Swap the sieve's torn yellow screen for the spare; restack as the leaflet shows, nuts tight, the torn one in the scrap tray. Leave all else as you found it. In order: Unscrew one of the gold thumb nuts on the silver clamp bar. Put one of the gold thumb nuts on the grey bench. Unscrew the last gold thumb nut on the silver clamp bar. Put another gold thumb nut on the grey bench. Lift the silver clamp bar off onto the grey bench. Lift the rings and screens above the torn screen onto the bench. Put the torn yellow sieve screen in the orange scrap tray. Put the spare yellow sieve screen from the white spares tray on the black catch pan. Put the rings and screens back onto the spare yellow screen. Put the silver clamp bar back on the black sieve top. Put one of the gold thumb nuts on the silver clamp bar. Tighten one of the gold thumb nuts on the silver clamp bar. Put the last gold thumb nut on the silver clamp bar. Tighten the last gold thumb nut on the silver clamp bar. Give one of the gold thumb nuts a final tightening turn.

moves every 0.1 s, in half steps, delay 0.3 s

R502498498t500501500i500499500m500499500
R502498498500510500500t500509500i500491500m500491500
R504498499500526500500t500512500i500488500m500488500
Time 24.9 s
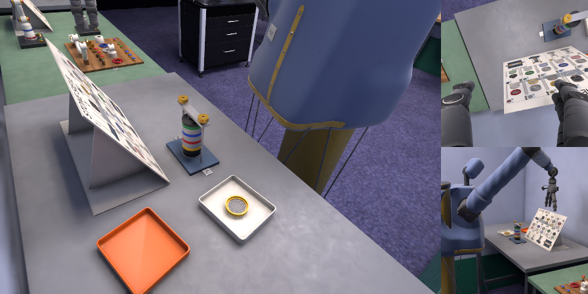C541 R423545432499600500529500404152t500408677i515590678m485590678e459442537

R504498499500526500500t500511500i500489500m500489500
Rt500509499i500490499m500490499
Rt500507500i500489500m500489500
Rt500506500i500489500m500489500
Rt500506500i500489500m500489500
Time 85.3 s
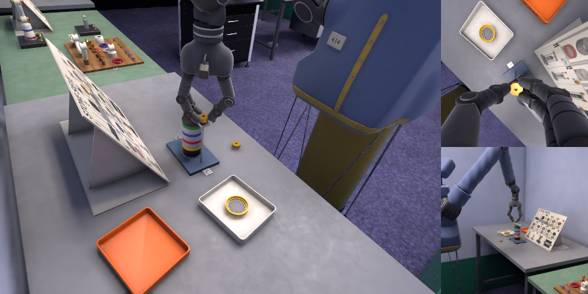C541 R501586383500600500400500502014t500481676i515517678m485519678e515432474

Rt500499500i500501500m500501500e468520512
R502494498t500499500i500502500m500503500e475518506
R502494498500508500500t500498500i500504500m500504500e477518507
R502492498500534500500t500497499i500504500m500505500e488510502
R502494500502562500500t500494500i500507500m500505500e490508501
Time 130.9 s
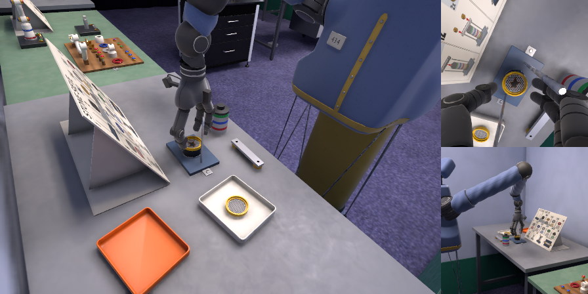C541 R493612393500600500549500587066t500455677i515543678m485544678e472476489

hold
Rt500504500i500496500m500496500
Rt500505500i500495500m500495500
Rt500505500m500495500
Rt500505500i500495500m500495500
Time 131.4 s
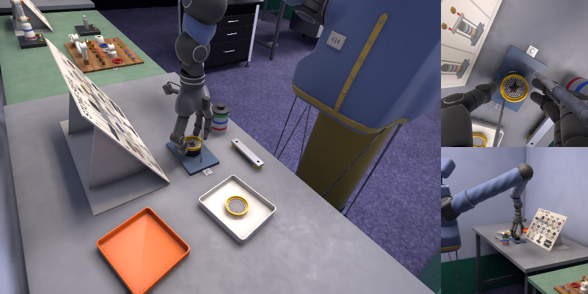C541 R492616394500600500549500587066t500455677i515543678m485544678e471478488

Rt500505500i500495500m500495500
Rt500505500i500495500m500495500
Rt500499500i500495500m500495500
Rt500501500i500499500m500499500
Rt500504499i500498499m500498499
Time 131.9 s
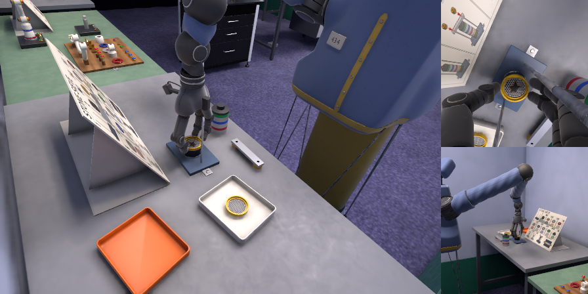C541 R492616394500600500549500587053t500462677i515537678m485537678e471478488

Rt500509498i500497499m500497499
Rt500510498i500495499m500494499
Rm500494499
Ri500494499m500493499
hold
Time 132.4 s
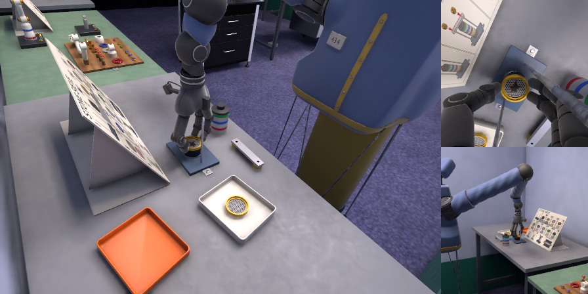C541 R492616394500600500549500587050t500463676i515535678m485536678e471478488

hold
R502484500
R502466498
R504440499e514468514
R505424497e520458517
R501412492e522456517
R499410490e522458515
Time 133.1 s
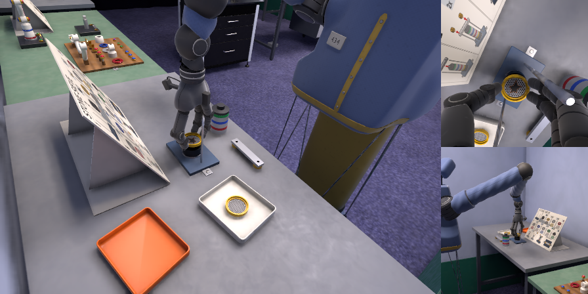C541 R492611394500600500549500587049t500464676i515535678m485535678e472477489

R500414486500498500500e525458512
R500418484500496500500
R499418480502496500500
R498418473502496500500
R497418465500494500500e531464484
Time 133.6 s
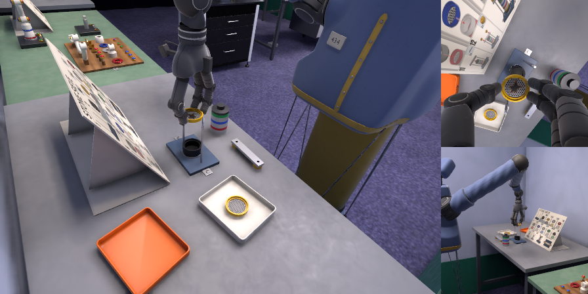C541 R492588391500600499548501588049t500464676i515535678m485535678e479464494

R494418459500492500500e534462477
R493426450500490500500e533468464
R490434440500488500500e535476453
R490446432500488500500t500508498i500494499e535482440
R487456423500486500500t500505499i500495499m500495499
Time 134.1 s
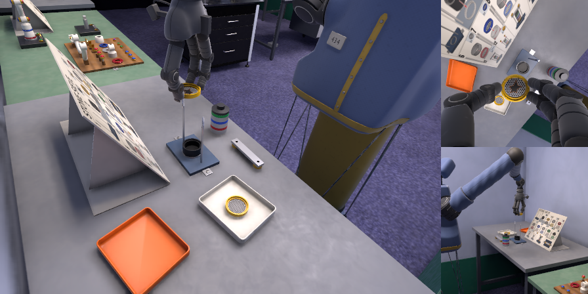C541 R490566382500600500543500590049t500464676i515535678m485535678e487453491

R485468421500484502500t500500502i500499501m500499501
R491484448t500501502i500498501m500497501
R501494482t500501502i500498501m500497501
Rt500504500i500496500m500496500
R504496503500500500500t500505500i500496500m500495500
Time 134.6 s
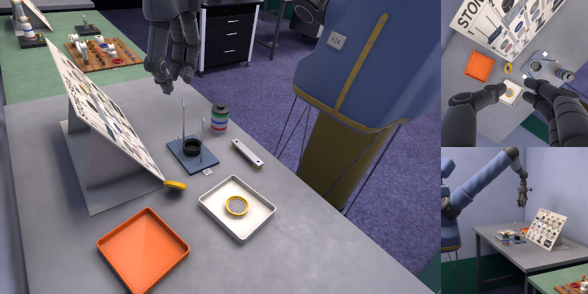C541 R485555363500600501531499595033t500473676i515528677m485528677e497447474

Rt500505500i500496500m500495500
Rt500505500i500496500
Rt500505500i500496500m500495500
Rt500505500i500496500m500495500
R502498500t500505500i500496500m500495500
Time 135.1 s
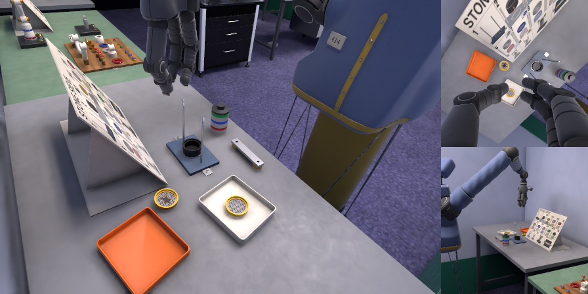C541 R485555362500600501531499595022t500478677i515523678m485522678e498447472

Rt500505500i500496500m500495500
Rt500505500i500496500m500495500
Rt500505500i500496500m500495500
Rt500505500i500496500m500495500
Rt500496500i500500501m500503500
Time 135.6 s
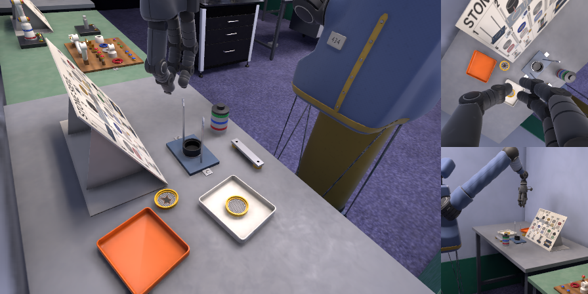C541 R485555362500600501531499595009t500485676i515518678m485515678e498448472

R505510495500508500500t500485500i500510500m500513500
R504524488498520502500t500477500i500519500m500521500
R503542482498532502500t500473500i500525500m500526500
R503554480500542500500t500478500i500521500m500522500
R503560476500546500500
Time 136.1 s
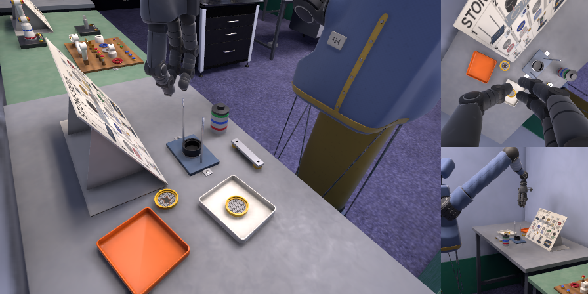C541 R486556362500600501535499594015t500481677i515519678m485518678e497448471

R506560475500548500500t500494500
R505560479500546500500
R503560478500544502500i500501500e480548469
R501564480500540502500
R501568482500538500500
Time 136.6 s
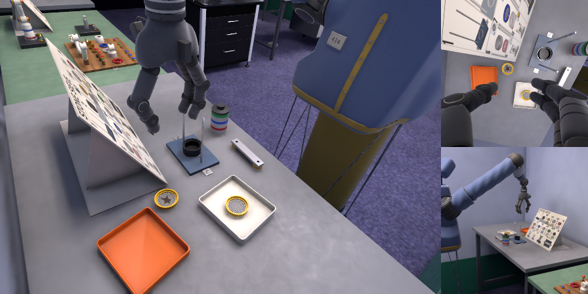C541 R485572355500600500570500571065t500455677i515543678m485543678e490461465

R496572485500532500500
R494576489500526502500
R493578493500522502500e479556481
R491578495498516502500e480554483
R488580498498510500500e480556485
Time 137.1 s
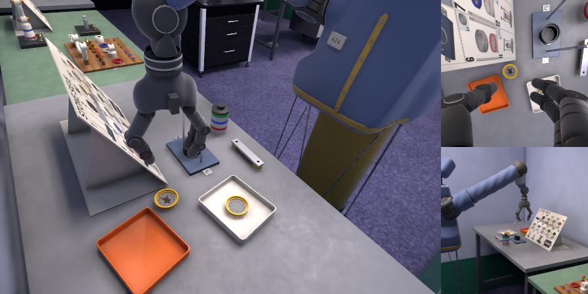C541 R484592350500600501591500542066t500455677i515543678m485543678e484475458

R488580502500504500500
R490566503
R492548501
R496524501
hold
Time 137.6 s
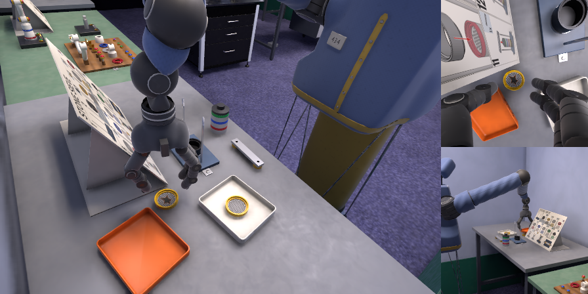C541 R481614350500600501595499532066t500455677i515543678m485543678e479489454

hold
hold
R502498498
hold
hold
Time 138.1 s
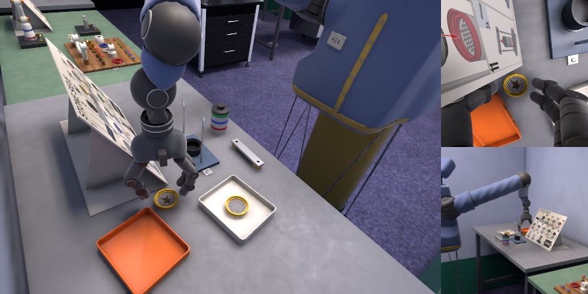C541 R479619350500600500595500532066t500455677i515543678m485543678e477493453

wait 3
R502496500
hold
hold
R502498500
hold
hold
R506508499
R510522497
R510528497
R504524499
R504514501
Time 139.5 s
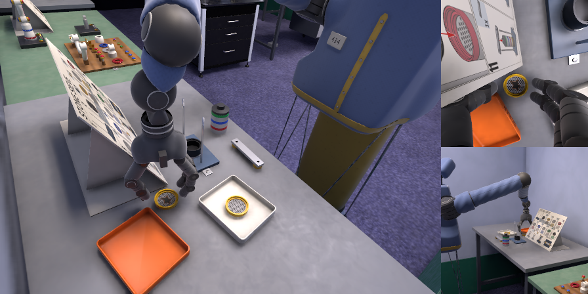C541 R480621350500600500595500532066t500455677i515543678m485543678e477494453

hold
hold
Rt500503500i500498500m500498500
Rt500505500i500495500m500495500
hold
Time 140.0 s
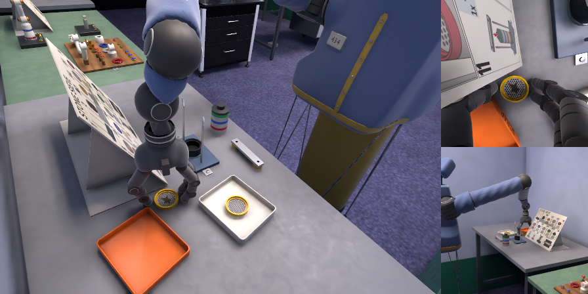C541 R481625350500600500595500532066t500455677i515543678m485543678e476497452

Rt500505500i500495500m500495500
Rt500505500i500495500m500495500
Rt500505500i500495500m500495500
Rt500506500i500495500m500495500
Rt500502500i500495500m500499500
Ri500499500
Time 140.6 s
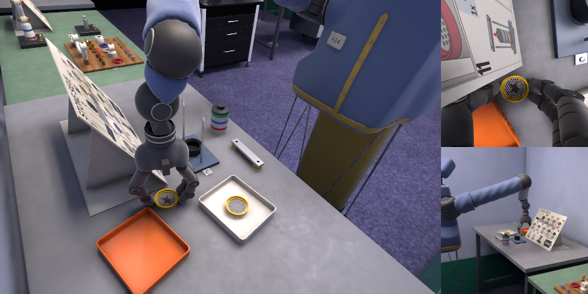C541 R481625350500600500595500532054t500460677i515537678m485537678e476497452

Rt500505498i500498499m500497499
Rt500508498i500496499m500495499
Rt500509498i500494499m500494499
Rm500494499
Rm500493499
hold
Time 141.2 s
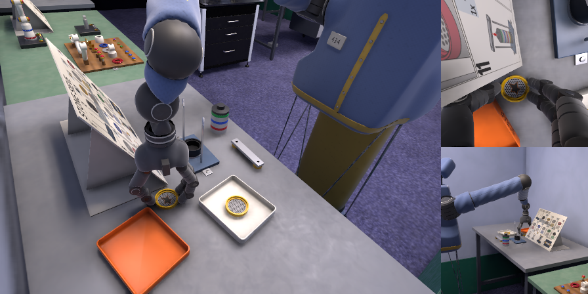C541 R481625350500600500595500532050t500463676i515535678m485536678e476497452

hold
R502484498
R501468496
R500452488500504500500e513476494
R497446475500506500500
R493450452500508502500
R489460434500512500500
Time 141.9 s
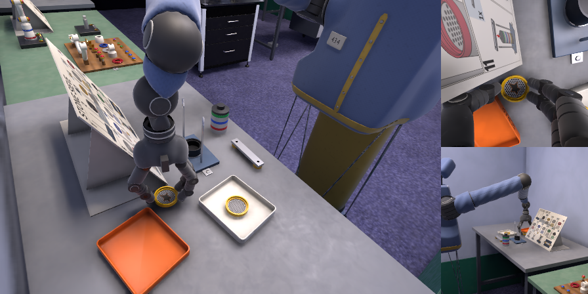C541 R480621349500600500595500532050t500463676i515534678m485535678e477496452

R487474421500514500500
R485486419500514502500
R485494419500514502500
R487500423500514502500
R490512442500510502500
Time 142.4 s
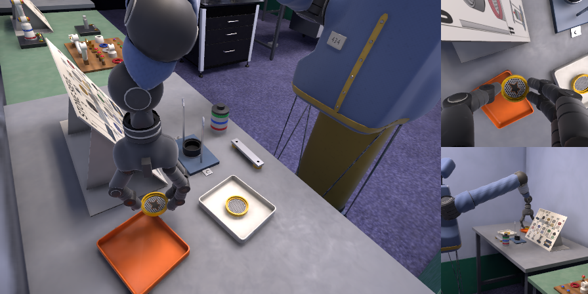C541 R477611333501600500598499522050t500463676i515534678m485535678e484493441

R495518465498506502500
R498512486
hold
R502498502500500502500
hold
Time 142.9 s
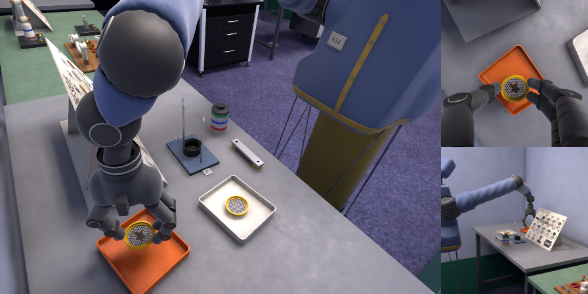C541 R473614318501600500599499512050t500463676i515534678m485535678e494501424

hold
hold
hold
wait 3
R506508499500508500500
R510522497500516500500
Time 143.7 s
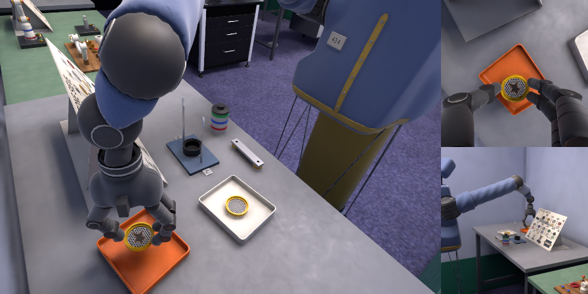C541 R473614318500600500599500512050t500463676i515534678m485535678e494501424

R510536497500514500500
R508542497500508500500
R504536499e501526490
R504524501
R502508500500500502500
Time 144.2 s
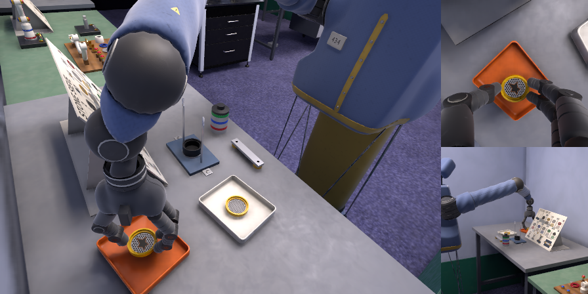C541 R474620317500600500600500504050t500463676i515534678m485535678e493505423

hold
R502502500
hold
Rt500506499i500496499m500495499
Rt500502500i500498500m500498500
R502500500t500499500i500501500m500501500
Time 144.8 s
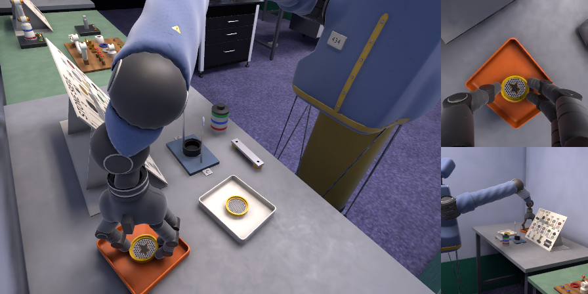C541 R474624317500600500600500503050t500463676i515534678m485535678e493508422

Rt500498500i500502500m500502500
Rt500497500i500504500m500504500
Rt500496500i500505500m500505500
hold
Rt500497500i500504501m500504501
R504496501t500495500i500508501m500506501
R504480501t500496500i500508501m500507501
R506462503t500498500i500508500m500506500
R518450513i500501500m500501500
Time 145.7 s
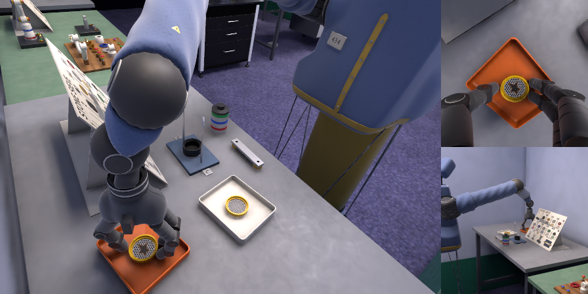C541 R474624317500600500600500503059t500457677i515538678m485539678e493508423

R539450526500502500500t500501500
R567460542m500498500
R591478558i500498500e474472543
R602492563502502498500e476480541
R606498566e476490537
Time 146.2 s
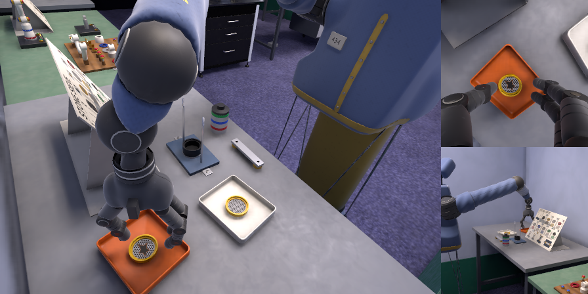C541 R478615320499600499600501502068t500454677i515545678m485545678e492501427

R606504566e477498531
R604504564e482500526
R596508560502502498500e486508516
R585514553e489512508
R558524535e492518501
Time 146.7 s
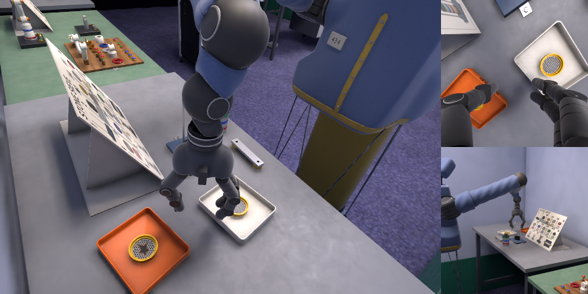C541 R505613336499600499600501501067t500455677i515544678m485544678e485494440

R530528514e495522495
R512520504
hold
hold
hold
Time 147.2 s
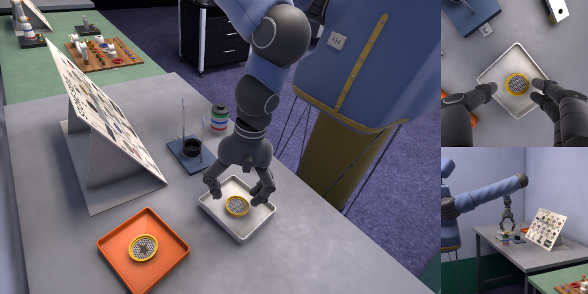C541 R523618348499600499600501500067t500455677i515544678m485544678e482496442

hold
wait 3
R504498499
hold
hold
hold
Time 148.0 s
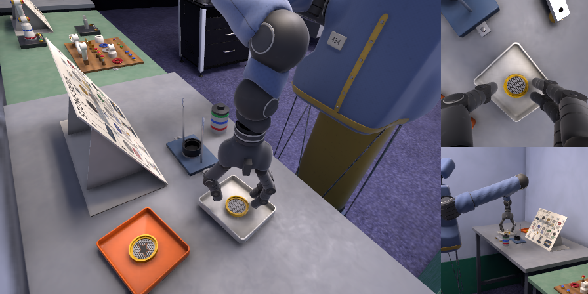C541 R523619348500600500600500500067t500455677i515544678m485544678e482497442

R507510495
R509522491
R507526495
R504522499
R502512500
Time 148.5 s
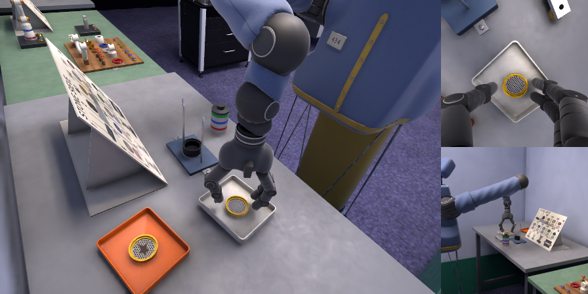C541 R524620347500600500600500500067t500455677i515544678m485544678e482498441

hold
Rt500505500i500495500m500495500
hold
Rt500505500i500495500m500495500
Rt500505500i500495500m500495500
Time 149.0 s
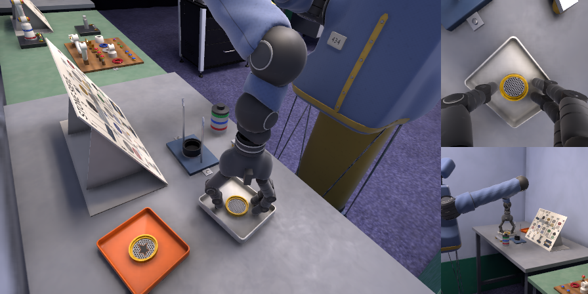C541 R525624346500600500600500500066t500455677i515543678m485543678e482501440

Rt500505500i500495500m500495500
Rt500505500i500495500m500495500
Rt500505500i500495500m500495500
Rt500501500i500495500m500495500
Rt500502500i500499500m500499500
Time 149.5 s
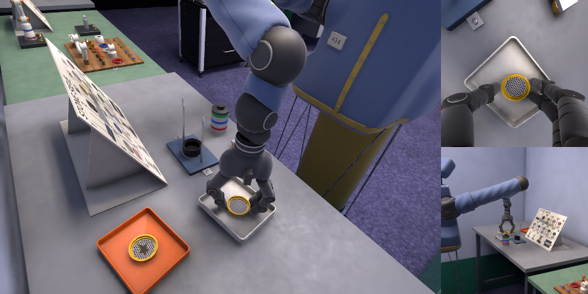C541 R525624346500600500600500500054t500462677i515538678m485538678e482501440

Rt500505499i500497499m500497499
Rt500508498i500495499m500496499
Rt500509498i500494499m500494499
Rt500509498i500493499
Rm500494499
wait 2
R502480500
R502456500
R502430500500500500500e506460513
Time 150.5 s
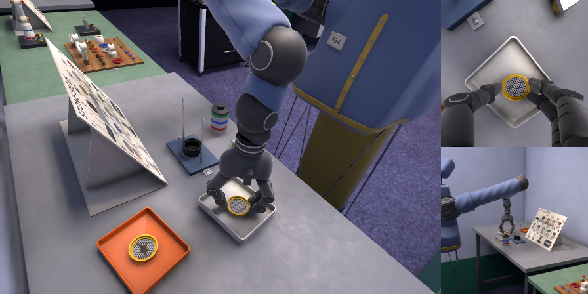C541 R525624346500600500600500500050t500464676i515537678m485536678e482501440

R502414502500498500500e510448518
R495406503500496500500e511442522
R491408505500494500500
R485412506502488500500
R478418509502484500500e510448528
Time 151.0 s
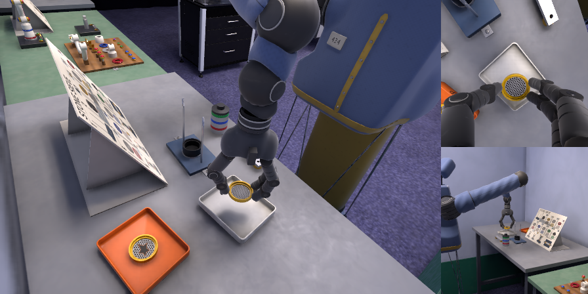C541 R524608347500600499600500501050t500464676i515536678m485536678e483492443

R468428514500478500500e519430535
R459440520500472500500e519430539
R454458524500468500500e507456537
R448478523500466500500e495480534
R444496524502464500500e489492531
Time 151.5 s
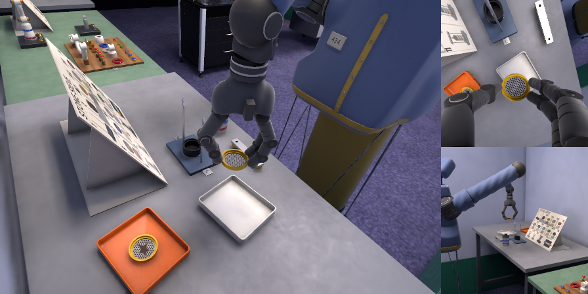C541 R517587350500600499599501517049t500464676i515536678m485536678e487475452

R446508525502464500500e486498526
R446520526500464500500e482504526
R446526526500464500500
R446532526500464502500e475522523
R446538525500464502500e470532524
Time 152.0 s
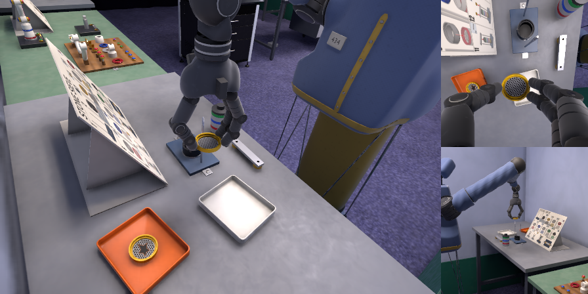C541 R502584357500600500587500549049t500464676i515536678m485536678e486468462

R450542525500466500500e475528521
R452542525500468500500
R460538527500470502500
R471536534500472502500
R493526548500480502500
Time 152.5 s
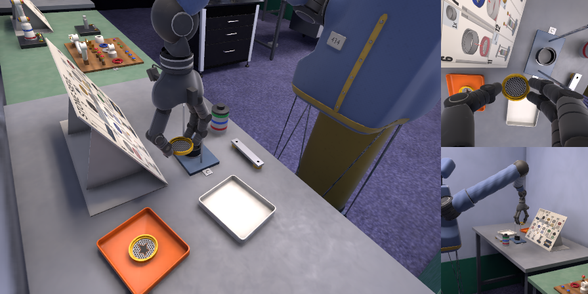C541 R487595365501600500566499575049t500464676i515536678m485536678e480473469

R511516562500488500500
R530506569
R540504570e486496555
R541510567e487498549
R538518560e484508542
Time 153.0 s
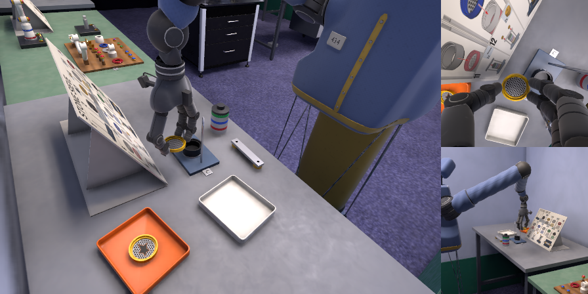C541 R483603378500600500550500587049t500464676i515536678m485536678e476475478

R526528542e484518524
R515532524e487522508
R509520509
hold
hold
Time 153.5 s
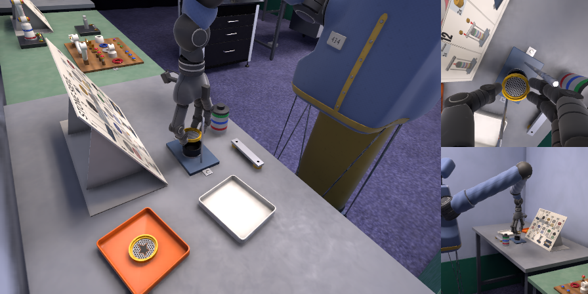C541 R492609393500600500550500587049t500464676i515536678m485536678e472475490

hold
hold
R502506498
R503512496
R503516496
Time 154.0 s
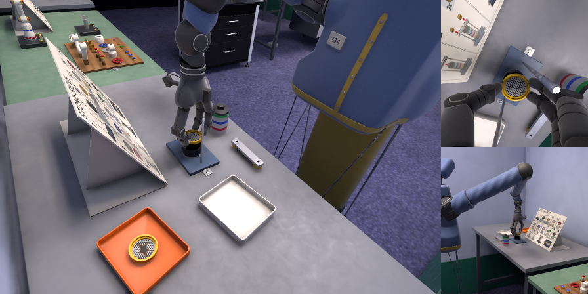C541 R493610394500600500550500587049t500464676i515536678m485536678e472477490

R505516497
R504514499
R502512500
hold
hold
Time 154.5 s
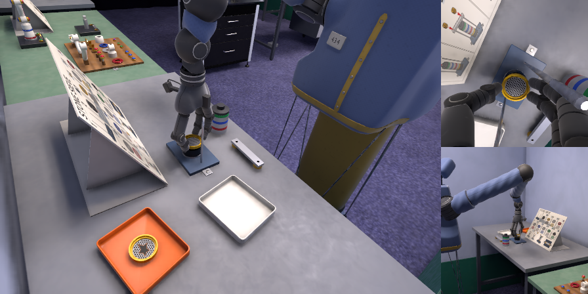C541 R493615393500600500550500587049t500464676i515536678m485536678e471479489

hold
Rt500506499i500495499m500495499
Rt500502500i500498500m500498500
Rt500499500i500501500m500501500
Rt500498500i500502500m500502500
Rt500497500i500504500m500504500
Rt500496500i500505500m500505500
Rt500494500
Ri500502500
Rt500497500
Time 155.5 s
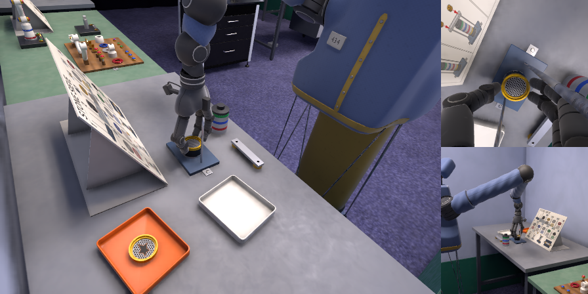C541 R493616393500600500550500587055t500461677i515539678m485539678e470480488

hold
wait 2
R504480499t500496500i500504500m500504500
R506458503
R514438518t500497500e512464532
R523428538e513456550
